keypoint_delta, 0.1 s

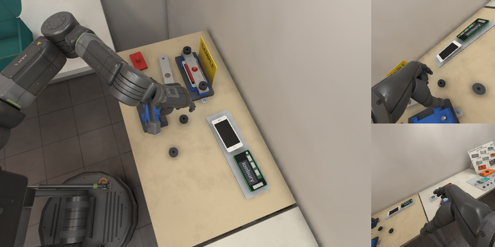R -125 361 -249, 35 60 72, 92 -7 -39, 96, tips 15 -12 123, 21 106 124, 4 106 125, -13 107 122, -28 104 102. L -8 585 264, -1 100 0, -94 -1 -35, 51, tips 15 -2 124, 15 -92 125, 6 -44 74, -10 -40 66, -21 -39 59. Camera 1525, 3 93 37, 100 -3 0

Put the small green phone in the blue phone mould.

R500500500500500500500500500 L549497464511501503493500498t500494500i500504500m500500500r500500500l500500500
